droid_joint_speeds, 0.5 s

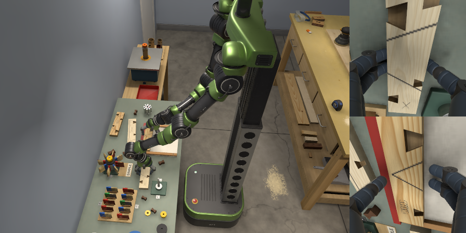R joints -35 2 68 -59 -34 -104, 503 -14 44, 28 0 -96, -96 1 -28, 62, tips 0 -40 145, 12 39 147, -12 39 147. L joints 5 26 34 -2 -99 -3, 490 263 17, 2 0 -100, -100 -4 -2, 49, tips 0 33 145, 12 -34 146, -12 -34 146. Torso joints 845. Base. Camera 252 1235 1575, 4 -68 -73, -100 -7 1

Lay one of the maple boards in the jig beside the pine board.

[0.01, -0.17, 0.73, 0.55, -0.35, -0.70, 0.51, 0.000, 0.000, 0.000, 0.000, 0.000, 0.000, 0.000, 0.000, 0.000, -0.06, -0.25, 0.64, 0.03, -0.36, 0.03, 0.73, 0.000, 0.000, 0.000, 0.000, 0.003, 0.000, 0.000, 0.000, 0.000, 0.000, 0.000, 0.000, 0.000]
